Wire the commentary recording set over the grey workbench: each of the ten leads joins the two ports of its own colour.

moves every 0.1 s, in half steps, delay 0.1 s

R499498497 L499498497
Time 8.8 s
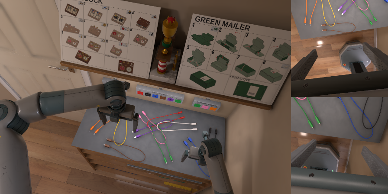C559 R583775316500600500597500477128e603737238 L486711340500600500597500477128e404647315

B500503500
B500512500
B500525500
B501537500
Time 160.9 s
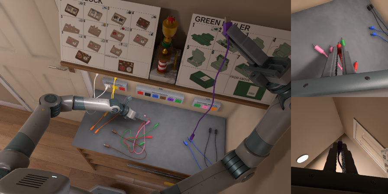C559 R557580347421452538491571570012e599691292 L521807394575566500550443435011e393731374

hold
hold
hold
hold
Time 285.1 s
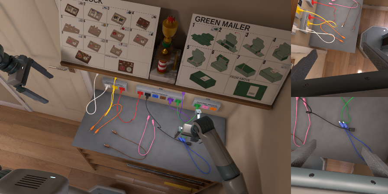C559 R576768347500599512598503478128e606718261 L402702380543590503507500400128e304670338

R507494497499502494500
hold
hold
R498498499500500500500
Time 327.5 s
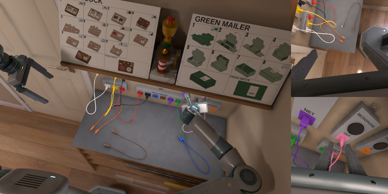C559 R594749398544557570586451486035e605697277 L402702380543590503507500400128e304670338

R387522431494466513500
R377530439493462514500
R370538446493460514500
R366542449493460514495
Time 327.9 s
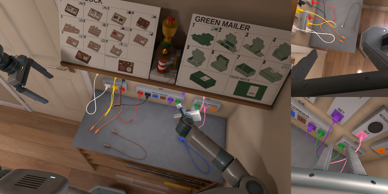C559 R573754387524562575591458506035e607698269 L402702380543590503507500400128e304670338

R366544451493460514500e503508492
R365544453494460516500e500508500 Le504504505
R367546454494460516500
R366548456493460514500
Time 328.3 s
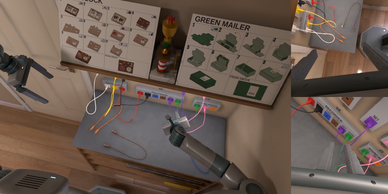C559 R550762379501566575590466529030e607700268 L402702380543590503507500400128e304670338

R366550456493460514500
R368550457493460514500
R368550457493460514500
R369550458493460514500e486524546
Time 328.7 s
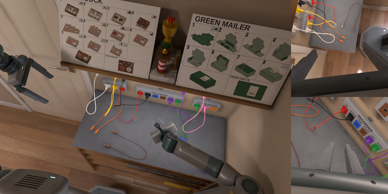C559 R527771371478568570582475551030e606704272 L402702380543590503507500400128e304670338

R369552458494460516500e484522552
R370554456494460516500
R370556456494460516500
R372556457493460514500
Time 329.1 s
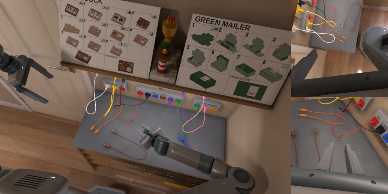C559 R504780364456568559570484570030e602709282 L402702380543590503507500400128e304670338

R374558459493460514500
R376560458493460514500
R379566458493462514500
R384568461496462514500
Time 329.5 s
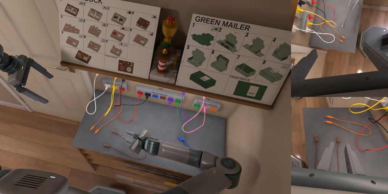C559 R482791358438565543552493585030e596717295 L402702380543590503507500400128e304670338

R395574463496462514500
R409574468494464513500
R433562474496472509500
R455546482496480507500
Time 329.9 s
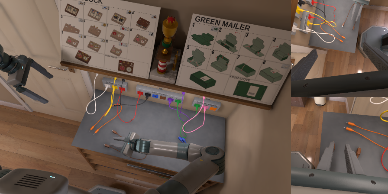C559 R465804352425561527533499595030e586722309 L402702380543590503507500400128e304670338

R478526490
R492510494499496502500
hold
hold
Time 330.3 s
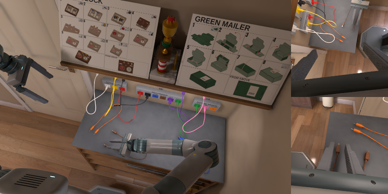C559 R462808351423560523528500596030e583723312 L401702380543590503507500400128e304670338

hold
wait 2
R491514499
R483528501500498500500
R477538502
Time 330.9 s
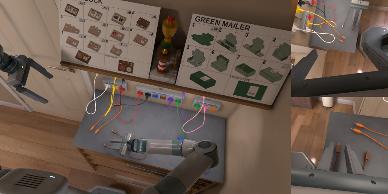C559 R461810351423560522528500596030e581725313 L402702380543590503507500400128e304670338

R481538504
R484538502
R491534499
R496526499
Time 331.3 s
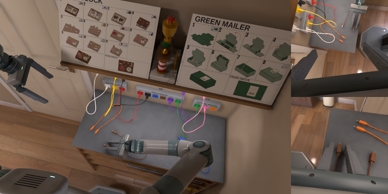C559 R458817352423560522528500596030e578731314 L401702380543590503507500400128e304670338

R498518499
hold
R501504498
hold
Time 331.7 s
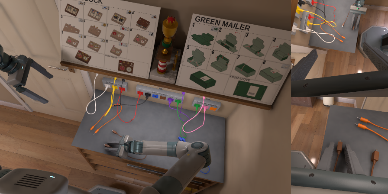C559 R457819352423560522528500596030e577733314 L401702380543590503507500400128e304670338

R499500497500500500470
hold
hold
hold
hold
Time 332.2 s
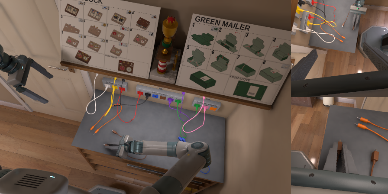C559 R457819352423560522528500596012e577733314 L401702380543590503507500400128e304670338

hold
R502476497501500498500
R505452496504500498500
R512432496512498493500
R521432497519498489500e529466481
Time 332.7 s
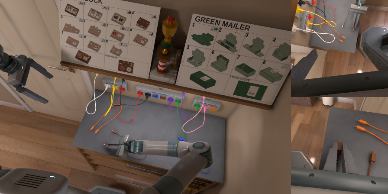C559 R458813352424561523528497596012e579730313 L401702380543590503507500400128e304670338

R537442503530498484500e535478466
R549454509536500478500
R562464520540502476500
R568472528540506476500
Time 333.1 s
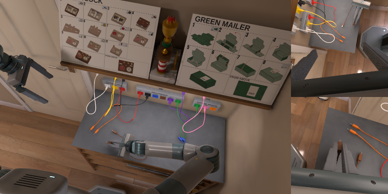C559 R466804353432564535525476594012e586727306 L401702380543590503507500400128e304670338

R570476535540510476500
R571480541540512476500
R571482541540514476500
R572484543537516477500
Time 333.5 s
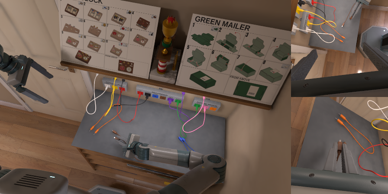C559 R478801360444562554525451583012e591730296 L402702380543590503507500400128e304670338

R572484543537520477500
R571484545537522477500
R572484543534524477500e498534470
R571484545534526477500e496532481
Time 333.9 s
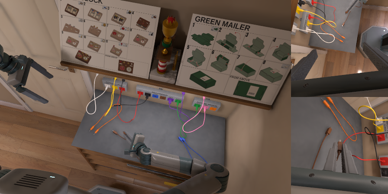C559 R491798368460556573526431567012e593736288 L402702380543590503507500400128e304670338

R571486545532530478500
R571486545530532477500
R569486544529534478500
R568486546526534479500
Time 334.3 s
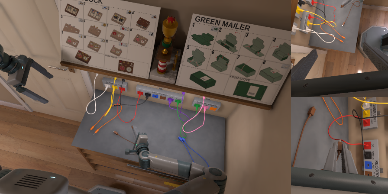C559 R503796377481545587526416548012e591742287 L402702380543590503507500400128e304670338

R568488543526536479500
R566488545523536480500
R566488542522538478500e462538528
R565488543521540480500e458536534
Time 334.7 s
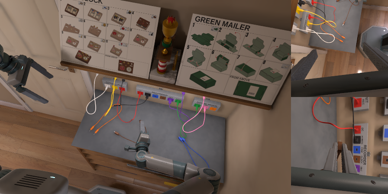C559 R515794385506532594523408530012e586749289 L402702380543590503507500400128e304670338

R564490541518542481500e453538538
R561490541517542482500e450538539
R560490540515542481500e448536542
R559488542515542481500
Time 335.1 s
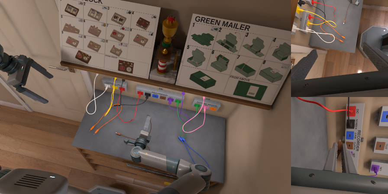C559 R526793392532520593518403515012e578755295 L402702380543590503507500400128e304670338

R556492542512542482500
R553492543509544482500
R549492542508544484500
R544492542508544484500
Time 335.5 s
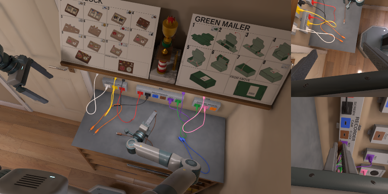C559 R535791400557509582509401505012e567760303 L401702380543590503507500400128e304670338

R541494547506542484500e423514561
R536494551504536486500
R528494555502526489500
R523496556501516496500
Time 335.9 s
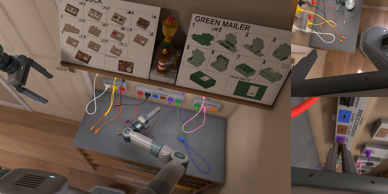C559 R542791409574501567501400500012e554763313 L401702380543590503507500400128e304670338

R517496547501508498500
R511498534
R506498516
R503498507
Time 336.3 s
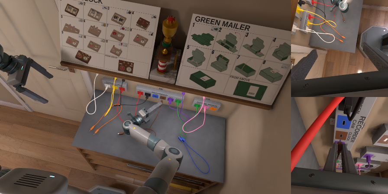C559 R544791417577500564500400500012e550762317 L401702380543590503507500400128e304670338

hold
hold
hold
hold
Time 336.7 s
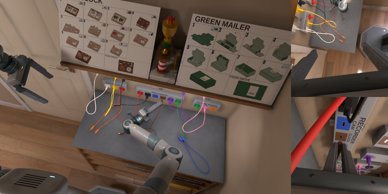C559 R544791417576500565500400500012e550762317 L401702380543590503507500400128e304670338

hold
R504498498
hold
hold
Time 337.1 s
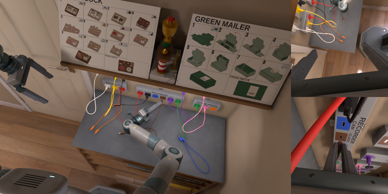C559 R544791417576500565500400500012e550762317 L401702380543590503507500400128e304670338

hold
R504496498500498500500
R504494498498494499500
R505494503
R504496508
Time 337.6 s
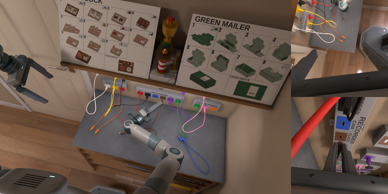C559 R545790417575500566500400501012e552761316 L401702380543590503507500400128e304670338

R506498513
R504498515
R506498516
R506498516
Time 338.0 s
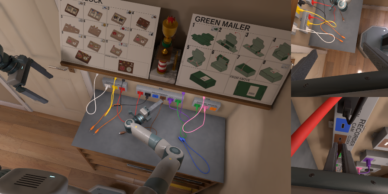C559 R545790420575500566499400501012e550761317 L401702380543590503507500400128e304670338

R506500516
R506498516501498503500
R507498519e497490512
R509498523499496502500
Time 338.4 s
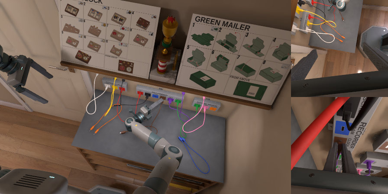C559 R546790422575500566500400500012e550760318 L401702380543590504507500400128e304670338

R509498526500494500500
R508498524
hold
hold
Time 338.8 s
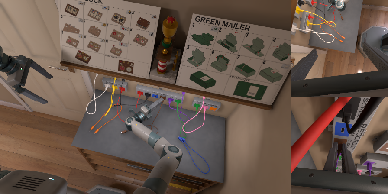C559 R546790423575500566500400500012e549760319 L401701379543590504507501400128e304670338

hold
hold
hold
hold
R506498513500496500500
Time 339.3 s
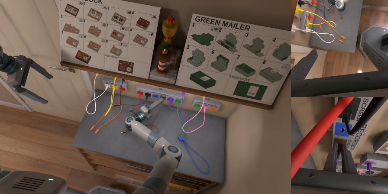C559 R546790423575500566500400500012e548760320 L401701380543590504507500400128e304670338

R504498505
R501498498500498500500
R499498494
R499498494
